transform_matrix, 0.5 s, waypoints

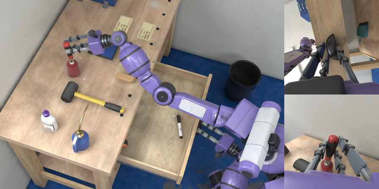R 701 -849 369, 88 -39 -28, -43 -89 -12, 32. L 213 -308 48, 44 -90 1, 0 -1 -100, 33. Camera 948 285 1805, -26 -45 -85, -90 44 4
right matrix: 0.203 -0.432 0.879 0.701 -0.224 -0.894 -0.387 -0.849 0.953 -0.118 -0.279 0.369; gripper: 0.032
left matrix: -0.896 -0.002 0.444 0.213 -0.444 -0.009 -0.896 -0.308 0.006 -1.000 0.007 0.048; gripper: 0.033

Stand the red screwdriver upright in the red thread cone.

right matrix: 0.206 -0.387 0.899 0.701 -0.218 -0.914 -0.343 -0.848 0.954 -0.125 -0.272 0.356; gripper: 0.023
left matrix: -0.897 -0.003 0.443 0.213 -0.443 -0.007 -0.897 -0.308 0.006 -1.000 0.004 0.048; gripper: 0.000
